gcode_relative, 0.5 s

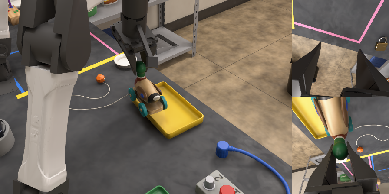R 383 -60 128, 2 24 -97, -100 4 -1, 26. L 370 382 147, 4 -1 -100, -25 97 -2, 75. Camera 109 -657 578, 33 70 -64, 89 -46 -4

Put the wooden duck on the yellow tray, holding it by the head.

T1 G91 G1 X42.0 Y-39.1 Z-4.5 A-0.1 B0.2 C4.1 S16.4
